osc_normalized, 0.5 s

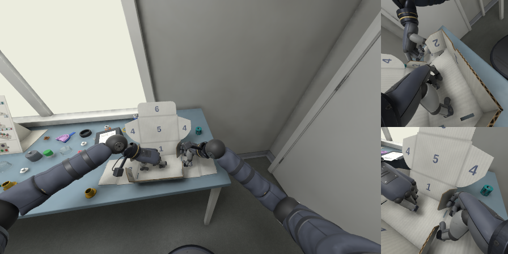R 508 -4 29, -8 49 -87, 99 17 0, 25, tips 16 20 106, 16 78 108, 7 44 74, -10 40 66, -22 39 59. L 485 129 -1, 9 2 -100, -5 100 1, 31, tips 16 -14 107, 16 -77 107, 6 -43 74, -10 -40 66, -22 -39 60. Base. Camera 131 -10 551, 76 -8 -65, -10 -99 0

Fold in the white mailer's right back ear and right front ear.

[-0.013, 0.040, -0.005, -0.040, 0.003, 0.026, 0.35, 0.007, -0.015, -0.002, 0.000, 0.000, 0.000, 0.000, 0.000, 0.000, 0.000, 0.000, 0.000, 0.000, 0.000, 0.000, 0.000, 0.000, 0.000, 0.000, 0.000, 0.000, 0.15, 0.000, 0.000, 0.000, 0.000, 0.000, 0.000, 0.000, 0.000, 0.000, 0.000, 0.000, 0.000, 0.000, 0.000, 0.000, 0.000, 0.000, 0.000]
